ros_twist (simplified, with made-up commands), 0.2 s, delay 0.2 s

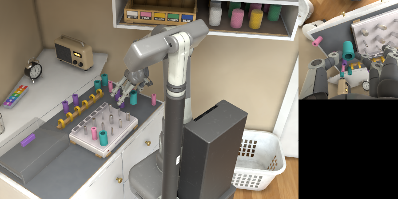R 520 -168 972, 22 3 -98, 9 99 5, 31, tips 0 -28 175, 30 105 171, 0 26 178, -30 105 172. Base. Camera -505 680 1986, 57 -53 -62, -68 -74 1

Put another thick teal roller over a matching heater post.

twist: {linear: {x: -0.063, y: 0.107, z: -0.020}, angular: {x: 0.00, y: 0.00, z: 0.00}}
gripper: {position: 0.017}
thumb: {thumb_x: 0.000, thumb_y: 0.000, thumb_z: 0.000}
index: {index_x: 0.000, index_y: -0.008, index_z: 0.005}
middle: {middle_x: 0.000, middle_y: 0.000, middle_z: 0.000}
ring: {ring_x: 0.000, ring_y: 0.000, ring_z: 0.000}
cmd_vel: {linear: {x: 0.000, y: 0.000}, angular: {z: 0.00}}
